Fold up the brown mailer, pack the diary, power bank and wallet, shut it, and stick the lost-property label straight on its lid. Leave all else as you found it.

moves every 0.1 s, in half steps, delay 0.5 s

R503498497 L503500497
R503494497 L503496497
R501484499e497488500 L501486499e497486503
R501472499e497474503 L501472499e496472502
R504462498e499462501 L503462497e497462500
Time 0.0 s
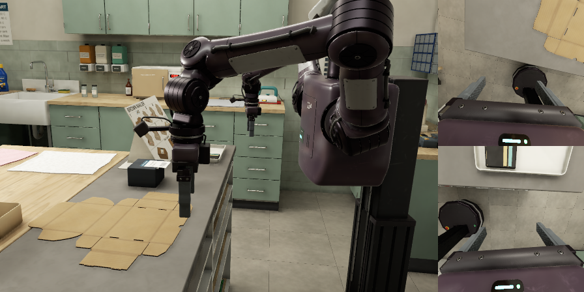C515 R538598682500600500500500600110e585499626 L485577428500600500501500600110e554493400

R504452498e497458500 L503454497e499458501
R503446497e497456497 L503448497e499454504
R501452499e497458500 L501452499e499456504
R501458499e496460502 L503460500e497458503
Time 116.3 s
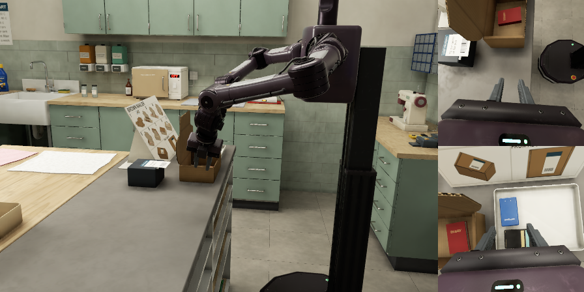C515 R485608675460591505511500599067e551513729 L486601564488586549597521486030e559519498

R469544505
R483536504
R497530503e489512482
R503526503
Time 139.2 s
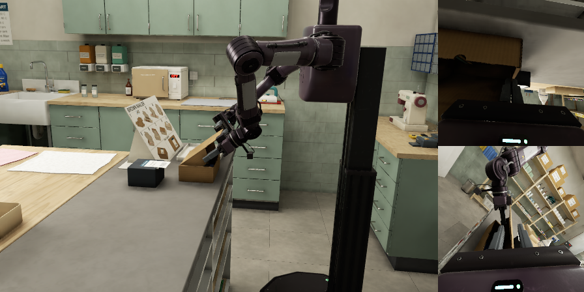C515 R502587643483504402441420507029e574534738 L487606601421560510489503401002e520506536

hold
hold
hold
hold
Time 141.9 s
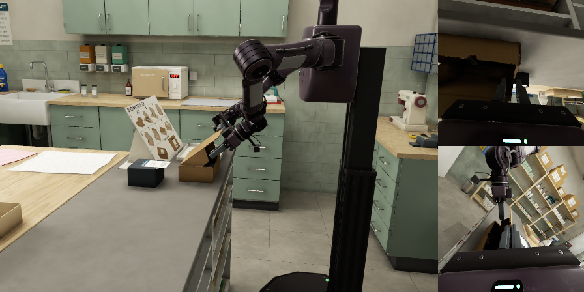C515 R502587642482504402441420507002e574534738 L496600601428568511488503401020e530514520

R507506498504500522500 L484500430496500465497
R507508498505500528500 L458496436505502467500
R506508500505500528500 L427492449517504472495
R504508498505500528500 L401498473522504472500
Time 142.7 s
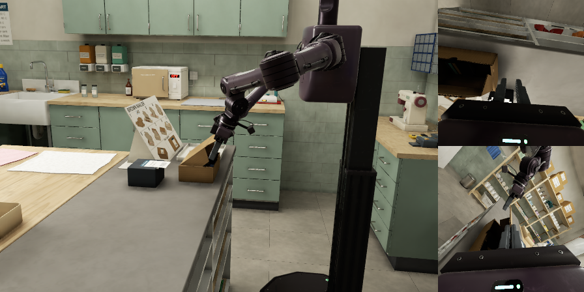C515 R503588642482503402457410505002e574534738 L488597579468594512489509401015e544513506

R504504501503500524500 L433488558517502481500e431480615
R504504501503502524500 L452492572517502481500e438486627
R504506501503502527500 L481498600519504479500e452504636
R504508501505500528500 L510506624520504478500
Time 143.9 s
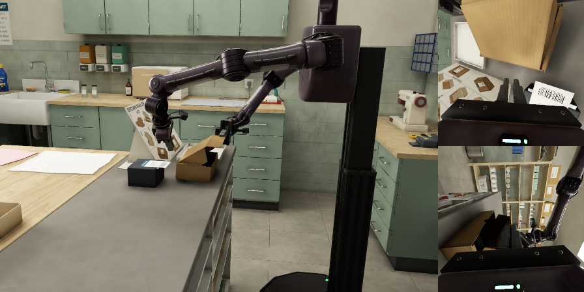C515 R504594642481499402512401499002e571537735 L455601624518584550497552414010e516517574

R493512496507500549500 L521498489e492496469
R486516498508502563500 Le500500494
R489516501510502567500
R487512502509500562500
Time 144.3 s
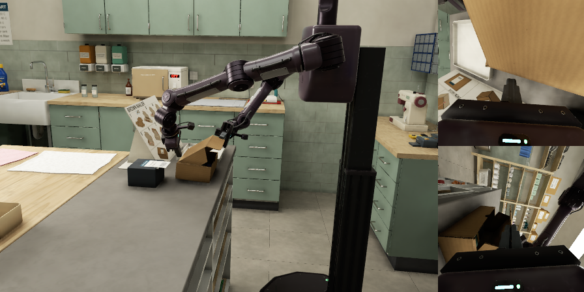C515 R503596642481498402533406496002e570538733 L462617642519584551496552415000e520526583

R489508501506500548500
R496504499503500527500 L507498495
R508494497497500482500
R518486495492500442500 L507490493
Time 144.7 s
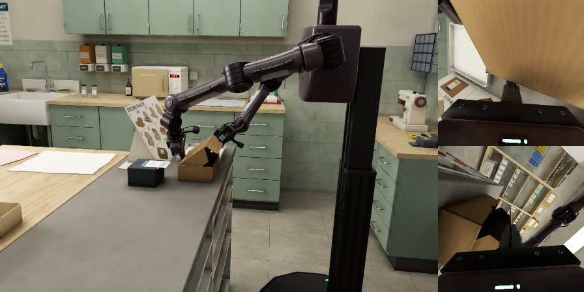C515 R501599642483495402567427492002e566542729 L465617641518584551497552415000e518525578

R521480494490500430500 L503462481500500503500
R517478496492500431500 L499436467498500506500
R511476496493500435500 L514432454498500506500
R507474495492500442500e507482514 L533444444498500506500e499482392
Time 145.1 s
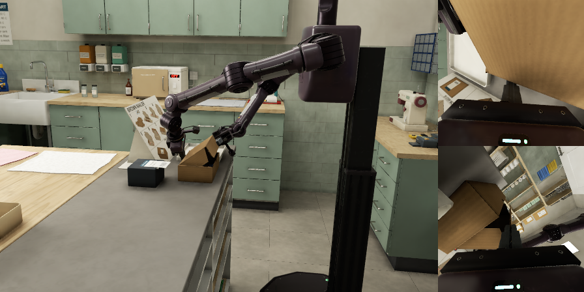C515 R499601642484494401581442490002e565543727 L465618641518584551497552415000e518525578

R503476497494500455500 L544464438499502507500
R501482499497500470522 L545480443500502506500
R503492500498498485500 L529492467
L509498492500500500500
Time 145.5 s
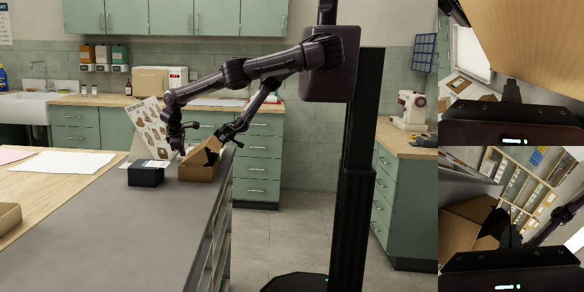C515 R502597642481497402545411494002e570539733 L464608637516585550495551414000e516518562

L503500503
hold
hold
R504498501
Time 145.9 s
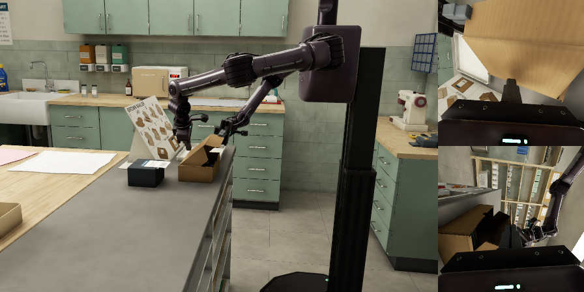C515 R503593642480499402516401498002e571536735 L473601624512586549493550414000e519517542

R504494514
R505490528
R504488535
R503484532505502491506
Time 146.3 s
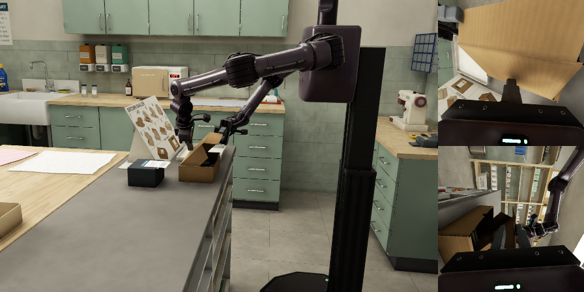C515 R503593642481499402515401498024e571536735 L473602625512586549493550414000e519517543

R504468525525506463500
R507454517543510434512
R506448511550518422500
R502452507553526422517
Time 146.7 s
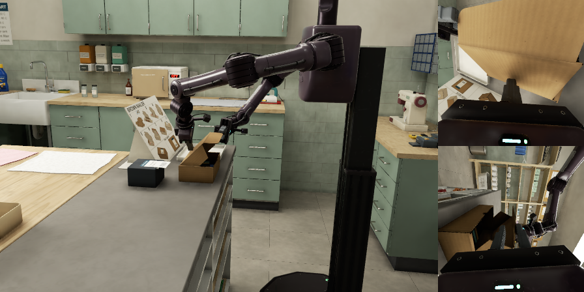C515 R503591647481499402516401498024e573534737 L473601625512586549493550414000e519517542

R484466491554534427500
R465480477555542431506
R454492465557552438500e376454438
R455498460556558446506e366450410 Le500500506
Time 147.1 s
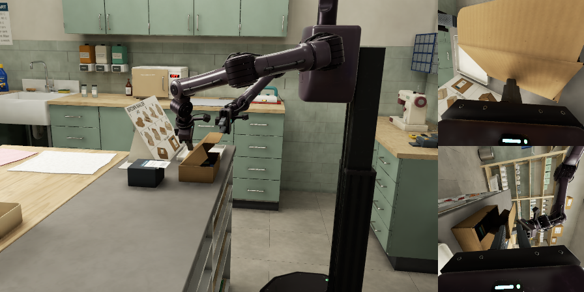C515 R504583652479534408472408473036e578516746 L473601625512586549493550414000e519517543

R463504457555562456500e368454386
R474506453556564464505
R484508451555564474500
R493510451553564480500
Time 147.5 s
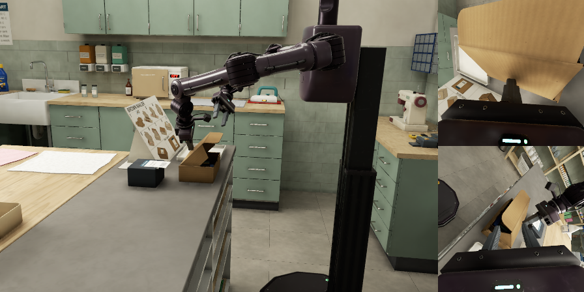C515 R499578650483572433426445460047e564505740 L473601625512586549493550414000e519517543

R502508464538544488500
R505502483517518496500
hold
hold
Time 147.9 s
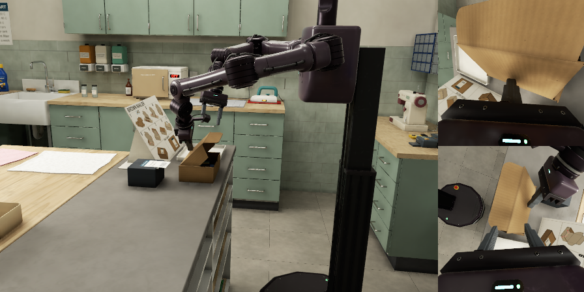C515 R491579641489597477402486489058e538496712 L473602625512586549493550414000e519518542

hold
hold
R503502497
hold
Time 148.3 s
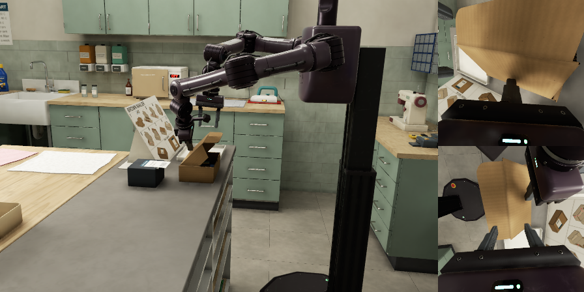C515 R490581635493600502401493513058e532495695 L473601624512586549493550414000e519518542

R504500501
hold
hold
R514522499e500492497
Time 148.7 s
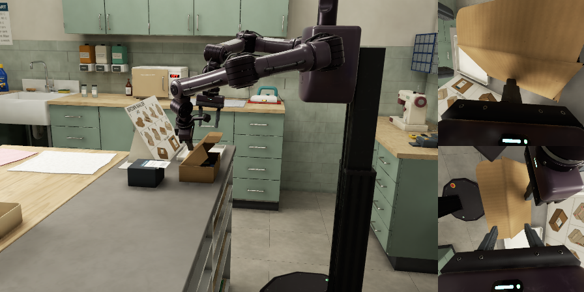C515 R490581635493600501401493512058e532495695 L473601625512586549493550414000e519518542

R527544497e500488494
R531544498e500492494
R528538498e498506496 L500500506
R525542498499502501500e497520497 L483502528500500497500
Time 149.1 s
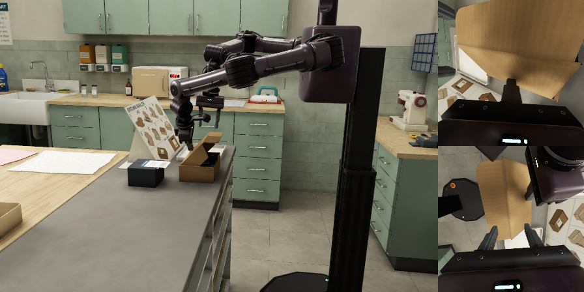C515 R490581635493600501401493512058e532495695 L473601624512586549493550414000e519518542

R521548500500500506500e497530503 L466510553501500496500
R514542502503500518500e499534507 L461528562502500494500
R511532502505500531500 L468548557501500493500
R507524501505500534500 L482562545501500496500e513532639
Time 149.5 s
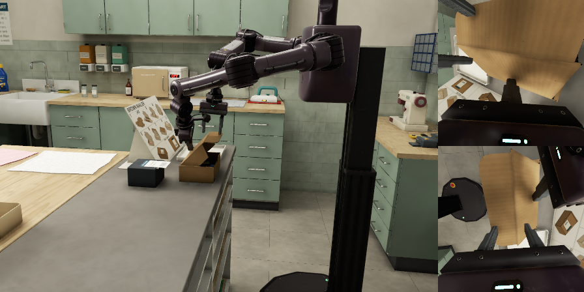C515 R495589634493600501401493512058e532494694 L473602624512586549493550414000e519518543

R501518501503500532500 L495562533503500497500e529540619
R497510500505500528500 L508538515e518528558
R492504501504500522500 L516508503e501506499
R486500501502500513500 L514498493e496500486
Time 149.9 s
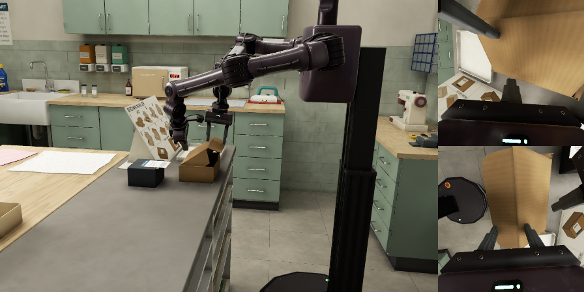C515 R499599634483599502402483513058e532499695 L465607635516585550495552414000e516520567

R482498500 Le500500497
R478494504498500493500
R476490506496500483500
R476492506497500482500
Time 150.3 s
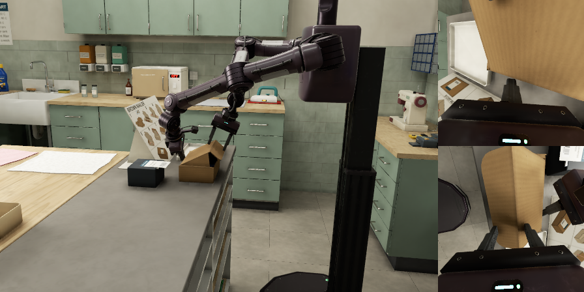C515 R498602634461592505409461512058e531501694 L464617642519584551496552415000e519525579

R479496503497500482500
R483504504499500486500
R487506502499500492500
R493504502498500496500
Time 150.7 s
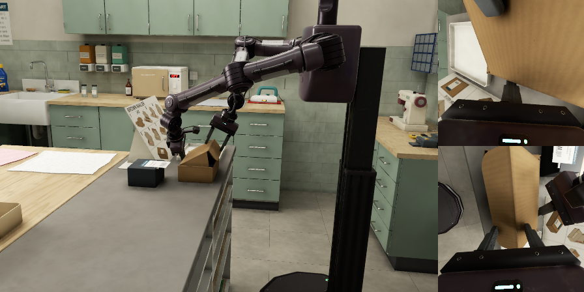C515 R494602634462592505408462512058e531500695 L465617641518584551496553415000e518525578

hold
hold
hold
R499508499502500510500
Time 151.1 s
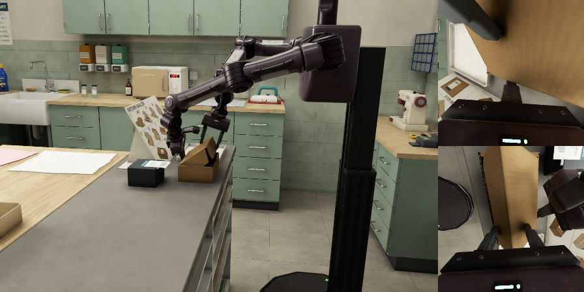C515 R490602635474596504404474512058e531501694 L465617641518584551496553415000e518525578

R500516497502498515500
R504516496503498518500
R507516498503500518500
R508514497503500518500
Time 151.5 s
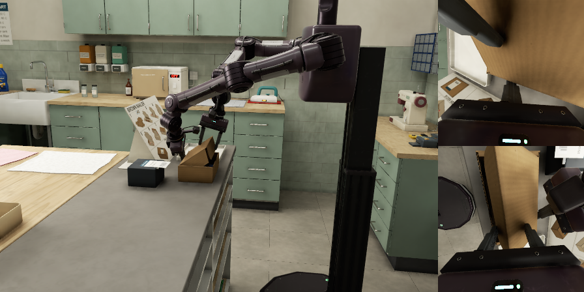C515 R490602635475597503404475512058e531501694 L465617641518584551496553415000e518525578

R510514498502500515500
R510510498500500500500
R510508498497500482500
R513508498495500469500e499502501
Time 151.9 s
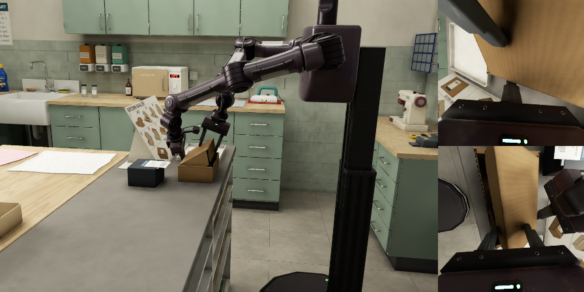C515 R490605635465593504407464511058e531503693 L465617641518584551496552415000e518525578

R514506499494500465500e500500497
R511506499496500465500
R511506499496500465500
R513506498495500469500
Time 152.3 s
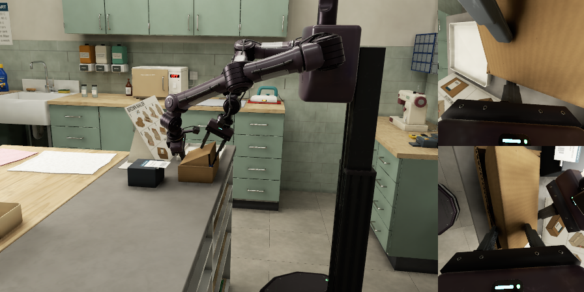C515 R491608635460592505409460511059e531505693 L465617641518584551496552415000e518525578

R514508499496500475500
R514510499496500480500
R511510499498500485500
R508508499499500489500
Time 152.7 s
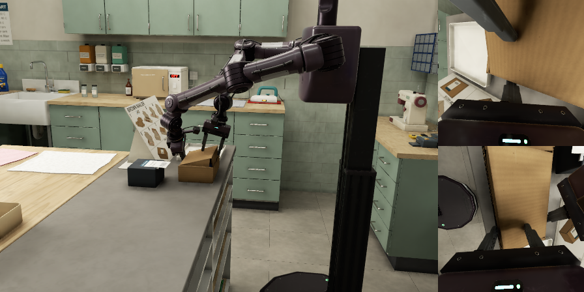C515 R493609634484599502402483512058e531505692 L465617641518584551496553415000e518525577

R507508498499498492500
hold
R506504500
hold
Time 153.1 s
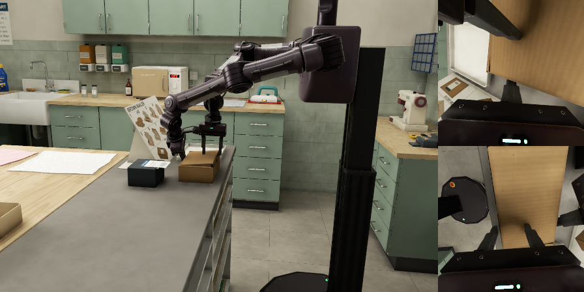C515 R495611634501600500401502512058e530507689 L465617641518584551496552415000e518525577

hold
hold
R503462505500500497485 L489466477500488503510
R500426516499502499471 L476436455502478507500
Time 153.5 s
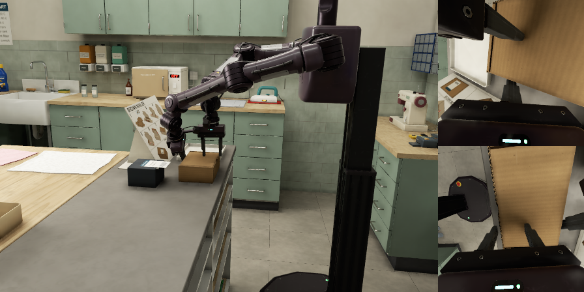C515 R495612634504600500401504512058e530508688 L465617641518584551496552415000e518525577

R486436531496510504500 L482436439504470511500
R479470542493518507500 L499454441505464512500
R475486553492524509500 L501460442507462514507
R466492566488532511469e521498564 L503456433514456515500
R458496580482542514469 L505450419522446517504
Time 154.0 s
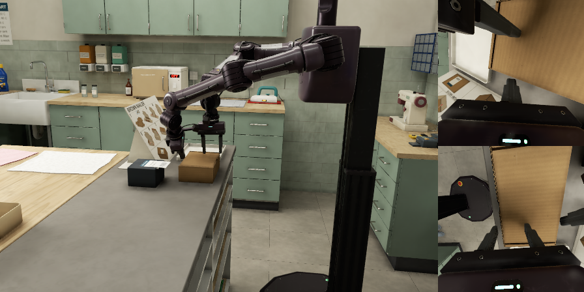C515 R494604636505600499401505512058e531504691 L461611637511584553502553415000e516522565

R456498586480546514500 L506446409528444520500
R458498583478544513500 L510444407534446519505
R471496557485530508500 L510444407539448516500
R490498523 L511450406545452516504
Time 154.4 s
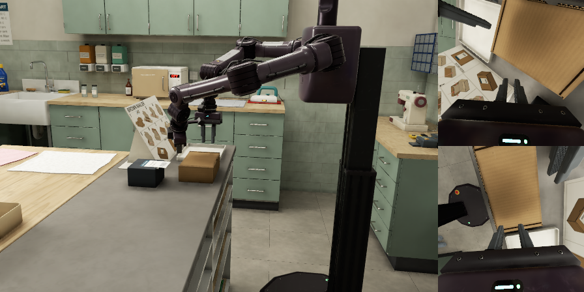C515 R488600647497600492405499530016e535502705 L461601622485581557522559422013e524523533

L522482415549458517500
L534520429551462518500
L527526457536476513500
L513512485
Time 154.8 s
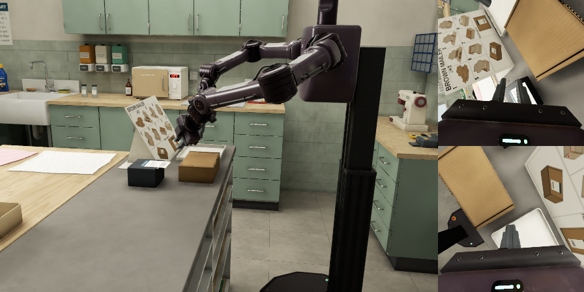C515 R479599664485597481419498558000e544505721 L462588601450561561540579453022e548523506

L503502503503498503500
hold
hold
hold
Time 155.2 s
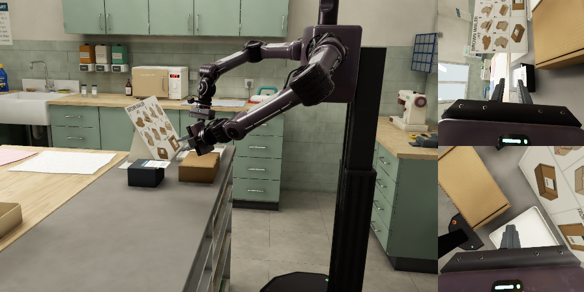C515 R478599664484597481419498559000e544505721 L468589585428534560538592493026e562523498

hold
hold
R503496503
hold
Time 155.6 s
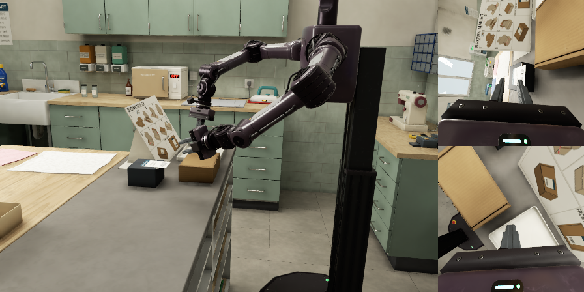C515 R478600664484597481419498558000e544505721 L467589586427532560537593495026e563524498

hold
hold
L495520512501500511500
L489544522503502521500
L487552526503502524500
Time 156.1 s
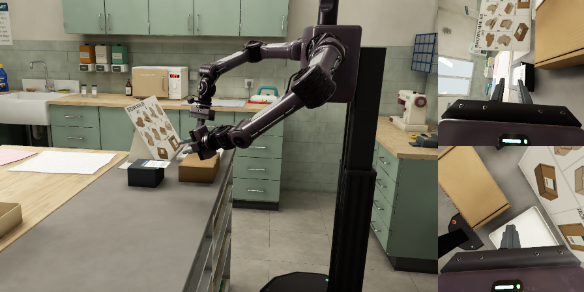C515 R478599664484597481419498558000e544505721 L468589585427532560537593495026e563524498

L485550526503500524500
L483548525504500522500e474566554
L477544523503500518500
L460530518501498511500
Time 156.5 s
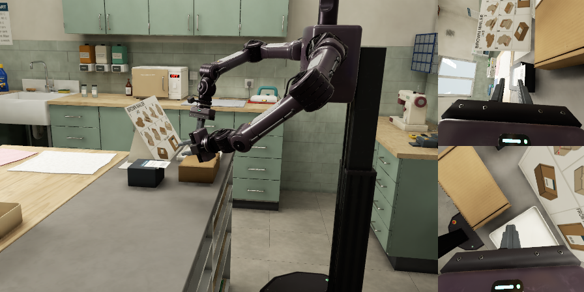C515 R478599664484597481419498558000e544505721 L465595588425524561528596496026e560530501

L451520513
L458508508
L472500505
L489498501
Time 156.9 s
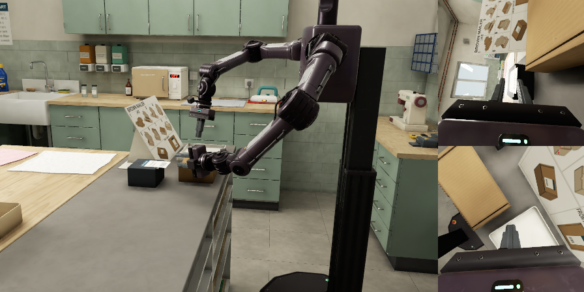C515 R478599664484597481419498558000e544505721 L460606593422511562513599498026e555544512

hold
L503498500500500500500
L501498501500500500474
L501498501
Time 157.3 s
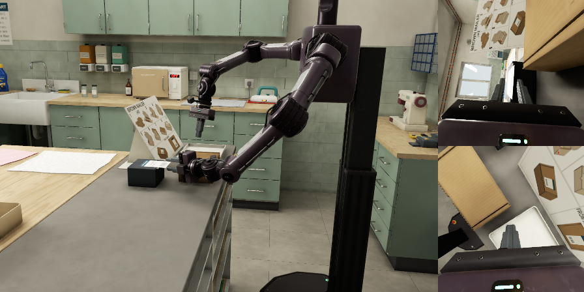C515 R478599664484597481419498558000e544505721 L452608595422511561512599498026e551548519

hold
hold
hold
hold
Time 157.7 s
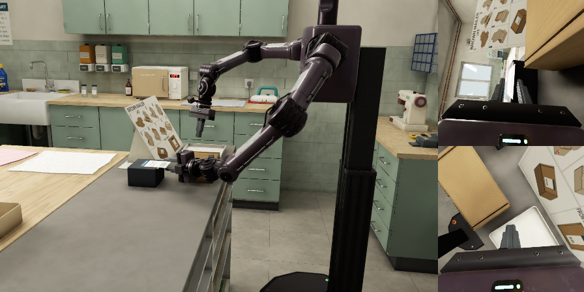C515 R478599664484597481419498558000e544505721 L451608595422511561512599498026e551548519

hold
hold
hold
hold
L508492499
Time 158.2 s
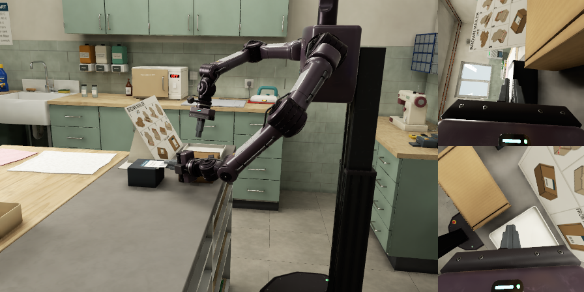C515 R478599664484597481419498558000e544505721 L451608595422511561512599498000e551548519

L514488499
L517486499
L515482498
L523474499
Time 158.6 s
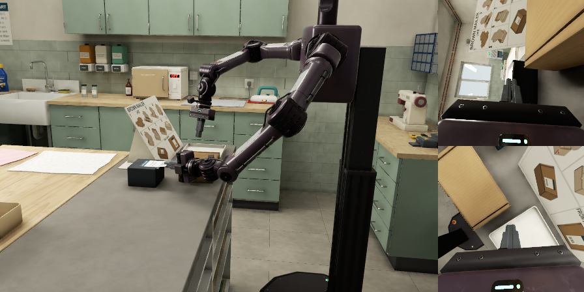C515 R478599664484597481419498558000e544505721 L451608595422511561512599498000e551548519

L531464498
L534458495
L535458496
L534458498
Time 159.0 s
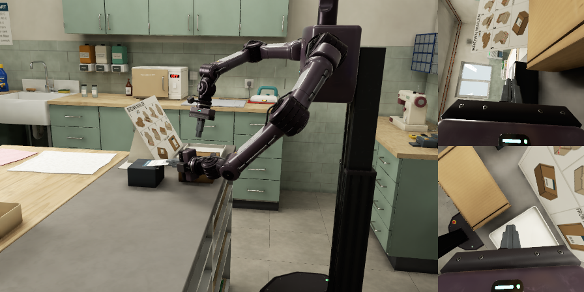C515 R478599664484597481419498558000e544505721 L454605594422511561512599498000e552546516

L531462498
L520476499
L507490501
hold
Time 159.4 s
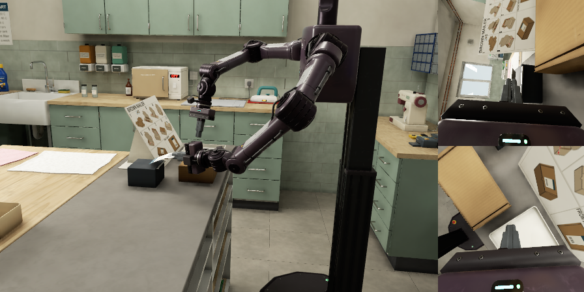C515 R478599664484597481419498558000e544505721 L462596593422511561512599498000e556540509

hold
L527500530
L552500556
L562504568500500497500e494522516
